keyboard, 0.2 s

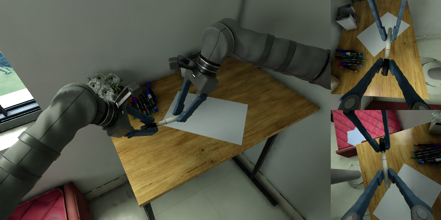R 14 462 439, -43 89 -16, -35 0 94, 13. L -78 470 406, 51 77 40, 32 26 -91, 19. Camera 590, -5 71 71, 100 7 0

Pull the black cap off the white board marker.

R> x13 L> a5 s2 x18
